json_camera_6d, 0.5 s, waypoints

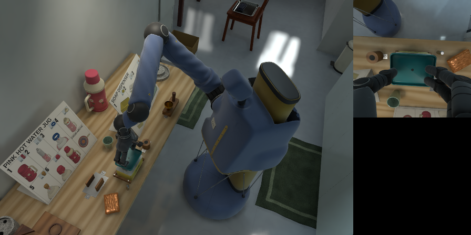R -241 186 1318, -5 61 79, -40 71 -58, 65, tips 0 -48 176, 15 40 173, -15 40 173. Camera 1296, 6 -63 -78
{"arm": {"position": [-0.241, 0.186, 1.318], "rotation": [0.917, 0.343, -0.205, -0.396, 0.712, -0.580], "gripper": 0.065, "thumb": [0.000, -0.048, 0.176], "index": [0.015, 0.040, 0.173], "middle": [-0.015, 0.040, 0.173]}}

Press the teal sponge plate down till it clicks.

{"arm": {"position": [-0.242, 0.191, 1.324], "rotation": [0.917, 0.343, -0.205, -0.396, 0.711, -0.581], "gripper": 0.065, "thumb": [0.000, -0.044, 0.171], "index": [0.015, 0.043, 0.173], "middle": [-0.015, 0.043, 0.173]}}
